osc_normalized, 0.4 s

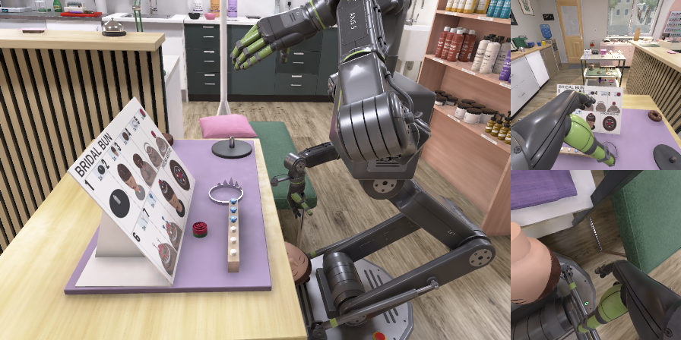R 134 -204 480, -46 46 -76, 27 -75 -61, 96, tips 15 -9 124, 24 103 125, 6 103 126, -10 40 66, -21 39 60. L 356 149 1140, 30 -53 -80, -92 -37 -11, 96, tips 15 12 123, 21 -106 124, 4 -106 125, -13 -107 122, -28 -104 102. Base. Camera 416 930 1285, -7 -88 -47, -100 6 3

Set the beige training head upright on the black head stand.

[0.244, 0.187, -0.062, -0.089, -0.186, -0.193, -1.00, 0.000, 0.000, 0.000, 0.000, 0.000, 0.000, 0.000, 0.000, 0.000, 0.000, 0.000, 0.000, 0.000, 0.000, 0.000, 0.001, 0.002, -0.001, 0.000, 0.000, 0.000, -1.00, 0.000, 0.000, 0.000, 0.000, 0.000, 0.000, 0.000, 0.000, 0.000, 0.000, 0.000, 0.000, 0.000, 0.000, 0.000, 0.000, 0.000, 0.000]
